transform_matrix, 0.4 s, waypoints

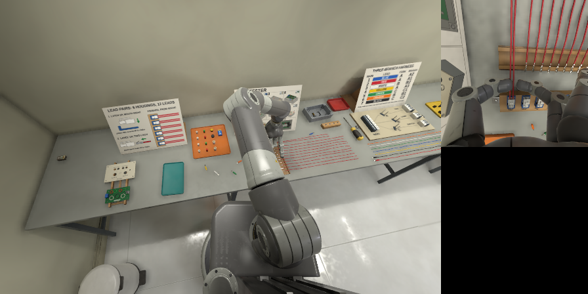R 634 -153 39, -8 -3 -100, -98 -19 8, 6, tips 0 -16 158, 30 123 158, 0 13 160, -30 123 158. Base. Camera 9 158 988, 53 0 -85, 1 -100 0
matrix: 0.197 -0.977 -0.080 0.634 -0.980 -0.195 -0.034 -0.153 0.017 0.085 -0.996 0.039; gripper: 0.006; thumb: 0.000 -0.016 0.158; index: 0.030 0.123 0.158; middle: 0.000 0.013 0.160; ring: -0.030 0.123 0.158
base: 0.000 0.000 0.000

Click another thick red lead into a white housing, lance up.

matrix: 0.225 -0.965 -0.132 0.628 -0.974 -0.222 -0.038 -0.219 0.008 0.138 -0.990 0.039; index: 0.030 0.124 0.157; middle: 0.000 0.014 0.160; ring: -0.030 0.126 0.156
